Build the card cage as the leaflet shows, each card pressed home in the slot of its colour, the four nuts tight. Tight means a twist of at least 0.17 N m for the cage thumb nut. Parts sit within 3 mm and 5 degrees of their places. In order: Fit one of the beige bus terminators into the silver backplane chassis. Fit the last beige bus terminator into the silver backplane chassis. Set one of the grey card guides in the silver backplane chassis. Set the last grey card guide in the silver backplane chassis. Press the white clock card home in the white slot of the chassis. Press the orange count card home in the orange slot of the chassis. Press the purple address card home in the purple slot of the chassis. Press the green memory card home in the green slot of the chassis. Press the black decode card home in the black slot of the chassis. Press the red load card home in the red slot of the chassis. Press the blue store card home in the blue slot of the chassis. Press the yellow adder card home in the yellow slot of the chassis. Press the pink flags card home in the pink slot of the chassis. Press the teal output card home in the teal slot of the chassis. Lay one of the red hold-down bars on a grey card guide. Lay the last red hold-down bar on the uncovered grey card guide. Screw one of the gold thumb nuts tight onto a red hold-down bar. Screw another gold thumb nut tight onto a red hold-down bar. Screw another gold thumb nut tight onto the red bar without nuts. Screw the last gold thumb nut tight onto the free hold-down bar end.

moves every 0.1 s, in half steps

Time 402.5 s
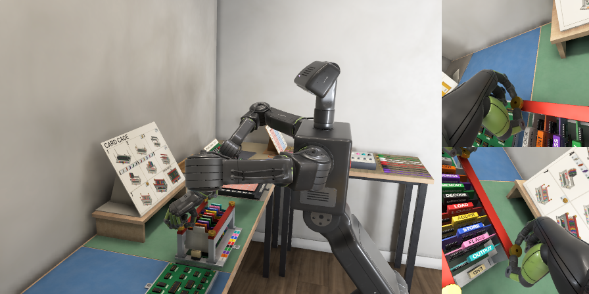C515 R485648600500600500405500467011t517528607i518563608m506545562r490543556l478542551e544574671 L471649537500600499594500533010t517471606i520437609m507456566r491460559l479461553e493576473

R500498500 L504498503
R500488500 L504486503m500499497l500499499
R497478499 L503476501r499499499l500499499
R497476499499500503500 L503476501
hold
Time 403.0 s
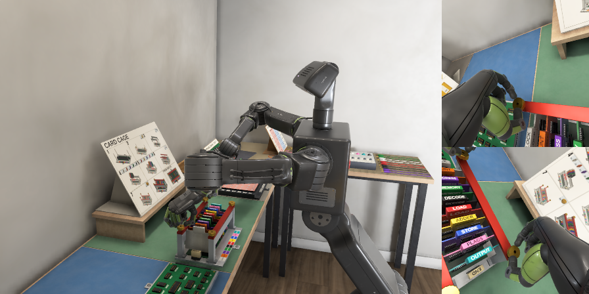C515 R484646600500600500405500468011t517527609i518561609m506545562r490543556l478542551e544573671 L471647537500600499594500533010t517471608i519438610m507455563r490458557l478459552e494575472

L504486503t501491494r500499499l500499499
Lt501491495i502516491
Rt500511494i502489493 Lt501493498i501507499r500499499
Rt500507496i502492495 Lt499502504i498498506m499501511r500502510l501503509
Rt500506496i502493496 Lt499501504
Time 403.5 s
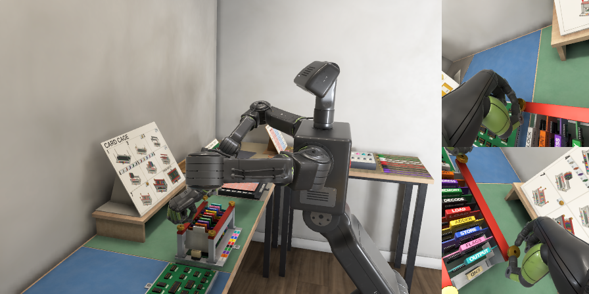C515 R484645600500600500405500467011t517527608i518562608m506545562r490543556l478542551e544573671 L471645537500600499594500533000t518463604i520451605m507456565r490458558l478459552e494574472

Lt499499502i499498503
Rt500505496i501493496 Lt500496501
Lt500494500
Lt500495500
Lt501498498i501503498
Lt501494495i501508495m500500498r500500498l500500498
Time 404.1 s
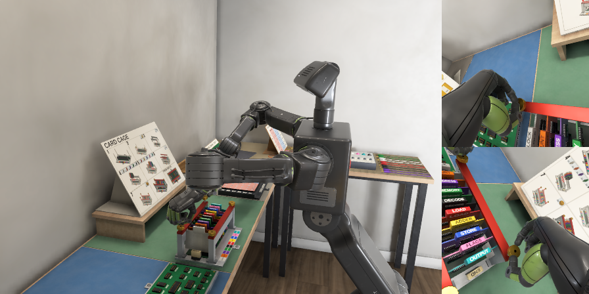C515 R484645600500600500405500467011t517528608i519563608m506545562r490543556l478542551e544573671 L471646537500600499594500533000t517460607i519448608m506457574r490460566l479461560e494575472

Lt502489492i503512492m500500497r500500497l501500497
Lt502488493i503512493m500500497
Lm500500498r500500498
Lt501494496i501504496
Lt500506500i499490499m500500502r500500501l500500501
Lt499515500i498480501r500500502l500500502
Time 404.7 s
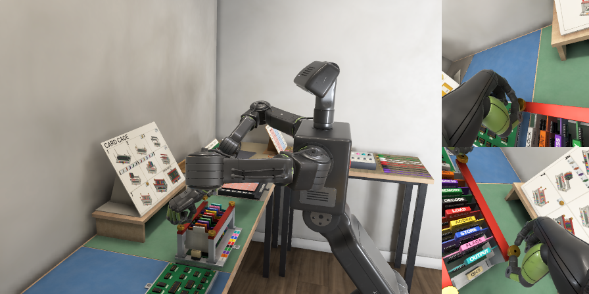C515 R484645600500600500405500467011t517528608i518563608m506545562r490543556l478542551e544573671 L471646537500600499594500533000t518461605i519446606m506457571r490460563l479461557e494575472

Lt499517502i498480502
Lm500500502r500500502
Lt500505500i499496500m500500502l500500501
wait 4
Lt500499500i500501500
hold
hold
hold
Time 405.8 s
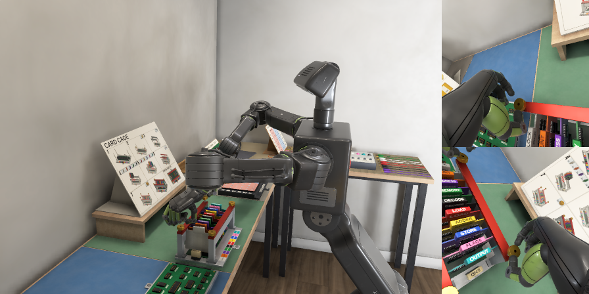C515 R484645600500600500405500467011t517528608i518563608m506545562r490543556l478542551e544573671 L471646537500600499594500533017t517476606i517430608m506457574r490460566l479461560e494575472

Rt501505497 L503504501
L503510501
L503514501
L502514499502500499500
Ri500493497 L502508499
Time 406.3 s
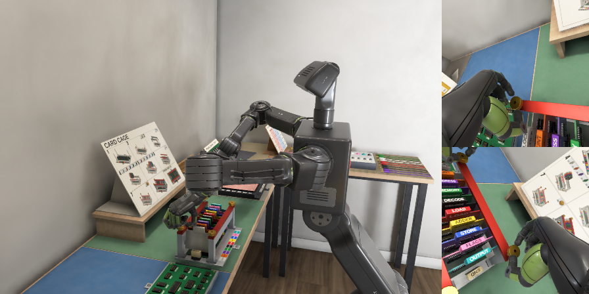C515 R484645600500600500405500467011t517528608i518563608m506545562r490543556l478542551e544573671 L471649537500600500594500533017t517476606i517430608m506457574r490460566l479461560e494576472

hold
hold
R503498501
R504500503
hold
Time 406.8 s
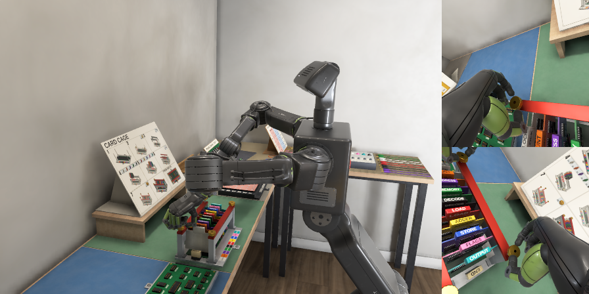C515 R485645600500600500405500467011t518528608i518563608m506545562r490543556l478542551e544573671 L471649537500600500594500533017t517476606i517430608m506457574r490460566l479461560e494577472

R503502501
R503504501
R503504501t500506496
R502502499t500505496
R502502499
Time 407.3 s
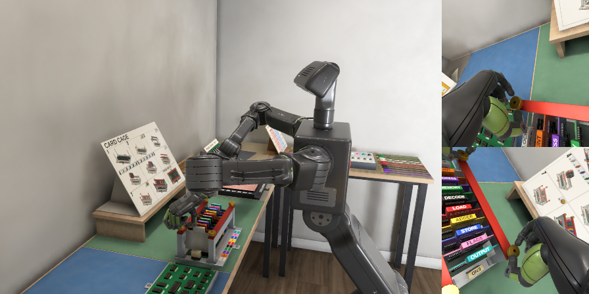C515 R485646600500600500405500467011t518528608i518562608m506545562r490543556l478542551e544574672 L471649537500600500594500533017t517476606i517430608m506457574r490460566l479461560e494577472

R502502499
R502502499t500507496i501492497
Rt500508495i502491496
Rt500509495i502490496
Rt500511494i502489495
Rt500512493i502488494
Rt500513493i502487494
R502500499
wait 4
Lt501496500i501505500
hold
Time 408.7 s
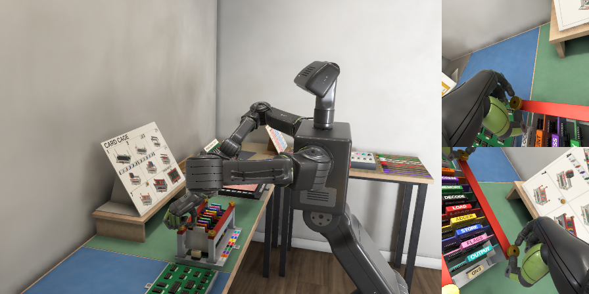C515 R485646600500600499405500467011t518528608i518563608m506545562r490543556l478542551e544574672 L471649537500600500594500533014t517474606i517432608m506457574r490460566l479461560e494577472

Lt500496500i500505500
Li501505500
Lt500498500i500500499
Lt500499499i501504498
Lt500494497i501508496m500500497r500500497l500500498
Lt501490495i502513494l501500497
Lm500500497r500500497
